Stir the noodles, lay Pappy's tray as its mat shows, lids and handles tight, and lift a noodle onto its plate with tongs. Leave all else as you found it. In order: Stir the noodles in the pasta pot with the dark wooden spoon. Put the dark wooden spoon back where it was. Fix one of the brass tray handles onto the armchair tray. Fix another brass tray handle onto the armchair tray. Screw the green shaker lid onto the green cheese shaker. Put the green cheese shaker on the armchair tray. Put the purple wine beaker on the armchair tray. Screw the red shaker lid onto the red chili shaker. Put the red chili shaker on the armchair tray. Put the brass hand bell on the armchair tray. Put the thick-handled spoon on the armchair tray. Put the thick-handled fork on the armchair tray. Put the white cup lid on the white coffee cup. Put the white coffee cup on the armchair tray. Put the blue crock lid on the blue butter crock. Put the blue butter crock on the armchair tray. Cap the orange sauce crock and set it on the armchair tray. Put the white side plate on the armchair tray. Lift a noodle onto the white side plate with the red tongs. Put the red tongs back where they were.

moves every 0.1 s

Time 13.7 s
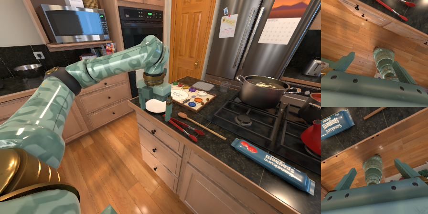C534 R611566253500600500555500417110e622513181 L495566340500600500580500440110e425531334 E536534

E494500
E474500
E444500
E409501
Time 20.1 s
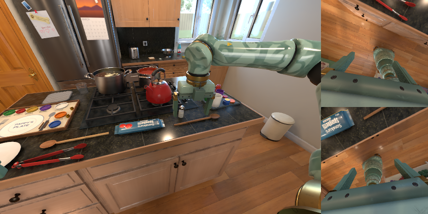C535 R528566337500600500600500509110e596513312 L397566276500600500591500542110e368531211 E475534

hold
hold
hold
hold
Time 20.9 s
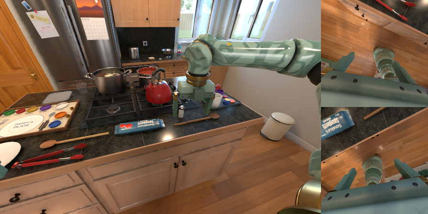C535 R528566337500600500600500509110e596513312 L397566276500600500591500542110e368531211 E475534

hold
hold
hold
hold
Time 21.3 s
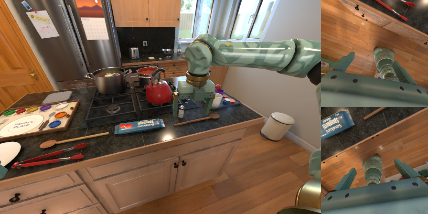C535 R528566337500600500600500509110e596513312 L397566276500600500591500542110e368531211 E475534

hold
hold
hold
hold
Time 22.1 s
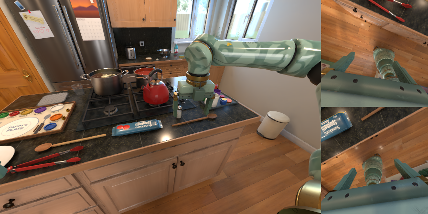C535 R528565337500600500600500509110e596513312 L397566276500600500591500542110e368531212 E475534

B522499454
B524499449
B524499448
B523498450
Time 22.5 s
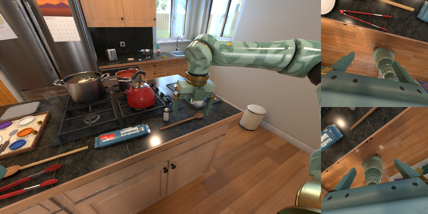C535 R528566337500600500600500509110e596513312 L397566275500600500591500542110e368531211 E475534

B521499456
B517499464
B511500476
B505500488
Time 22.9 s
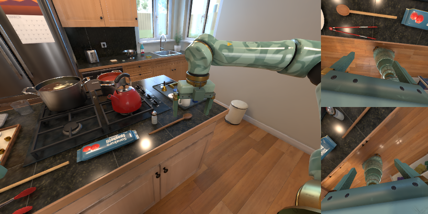C535 R528566337500600500600500509110e596513311 L397566275500600500591500542110e368531211 E475534

B504501491
B508502483
B514503470
B519505459
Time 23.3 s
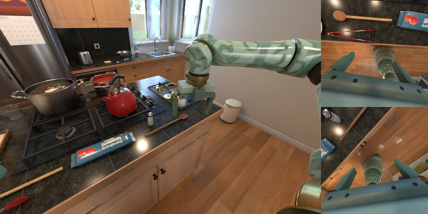C535 R528565337500600500600500509110e597513312 L396565276500600500591500542110e367531215 E475534

B522506451
B524506447
B524505447
B522505452
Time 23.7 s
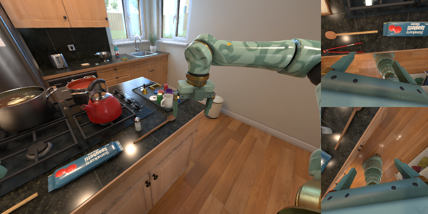C535 R528565337500600500600500509110e596513312 L397566276500600500591500542110e368531211 E475534

B518505459
B513503471
B507502484
B504502491
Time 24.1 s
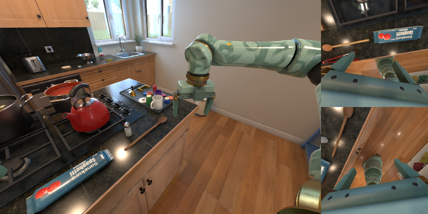C535 R528566337500600500600500509110e596513311 L397566275500600500591500542110e368531212 E475534

B506504483
B512507468
B518511453
B522514444
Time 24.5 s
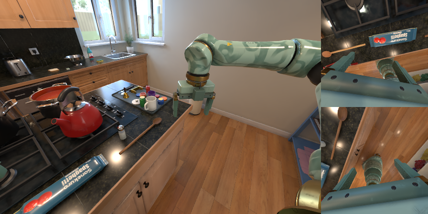C535 R528565337500600500600500509110e597513311 L396565276500600500591500542110e367531215 E475534

B523515441
B522514443
B519512450
B515509462
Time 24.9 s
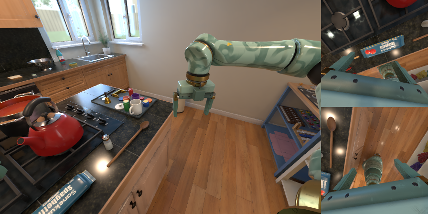C535 R528566337500600500600500509110e596513312 L397566276500600500591500542110e368531211 E475534

B509505477
hold
hold
hold
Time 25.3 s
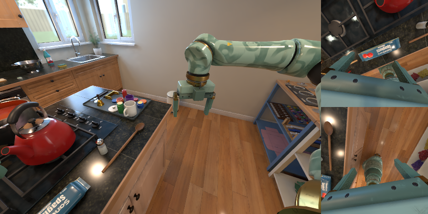C535 R528566337500600500600500509110e596513312 L397566276500600500591500542110e368531211 E475534

hold
hold
hold
hold
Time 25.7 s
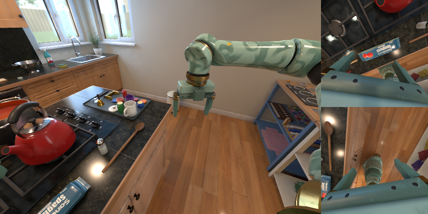C535 R528566337500600500600500509110e596513312 L397566275500600500591500542110e368531211 E475534

hold
hold
L507505507501504500460
L515510515503508500460
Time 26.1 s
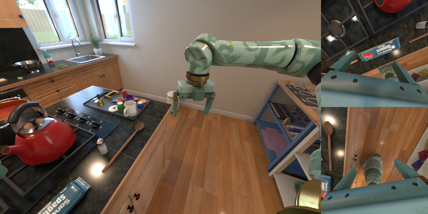C535 R528566337500600500600500509110e596513312 L397566277500600501591500540108e368531212 E475534

L524516523505512500460
L529520528506515500460
L532522531506517501468
L532522532507517501500
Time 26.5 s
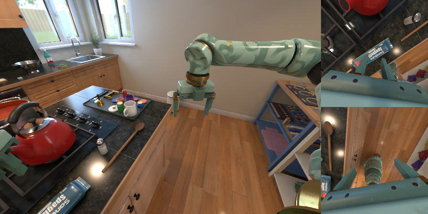C535 R528566337500600500600500509110e596513312 L409574287500600508598498521036e371538223 E475534

L533522532507517500500e514528533
L532522531507517500500
L533523532507517500500
L533523532507517500500
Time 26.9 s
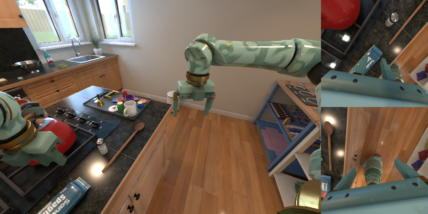C535 R528566337500600500600500509110e596513312 L422583301503599516600497497036e377549236 E475534

L533523532507518500500
L533522531507517500500
L531520529507516500500
L527518526506514500500
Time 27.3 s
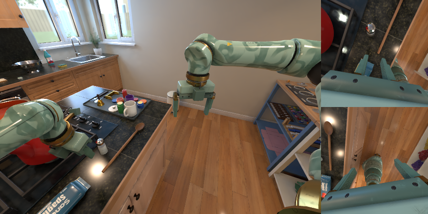C535 R528566337500600500600500509110e596513312 L436593314508597524596498473036e386560247 E475534

L521514520505511500500e519521512
L514509513503507500500
L507505506502504500500
hold
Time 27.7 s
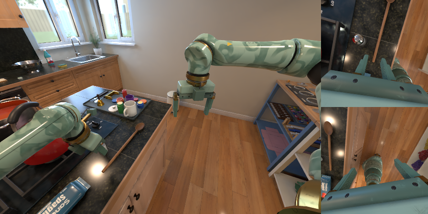C535 R528566337500600500600500509110e596513312 L442597320511596527592500462036e392565250 E475534

hold
hold
hold
hold
